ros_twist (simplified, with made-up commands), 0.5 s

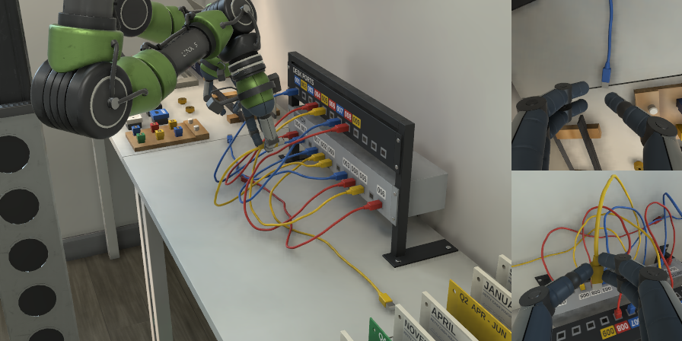R 321 -101 1018, 25 24 -94, -1 97 25, 7, tips 0 -13 144, 12 10 146, -12 12 147. L 425 408 892, 18 -4 -98, -93 32 -18, 18, tips 0 18 146, 12 -17 147, -12 -17 147. Base. Camera -114 -1194 1527, 32 84 -43, 93 -37 -3

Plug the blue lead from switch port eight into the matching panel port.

right_twist: {linear: {x: 0.187, y: 0.014, z: -0.016}, angular: {x: -0.14, y: 0.25, z: 0.15}}
right_gripper: {position: 0.000}
right_thumb: {thumb_x: 0.000, thumb_y: 0.000, thumb_z: 0.000}
right_index: {index_x: 0.000, index_y: 0.000, index_z: 0.000}
right_middle: {middle_x: 0.000, middle_y: 0.000, middle_z: 0.000}
left_twist: {linear: {x: 0.000, y: 0.001, z: -0.004}, angular: {x: -0.01, y: 0.00, z: 0.01}}
left_gripper: {position: 0.019}
left_thumb: {thumb_x: 0.000, thumb_y: 0.000, thumb_z: 0.000}
left_index: {index_x: 0.000, index_y: 0.000, index_z: 0.000}
left_middle: {middle_x: 0.000, middle_y: 0.000, middle_z: 0.000}
cmd_vel: {linear: {x: 0.000, y: 0.000}, angular: {z: 0.000}}
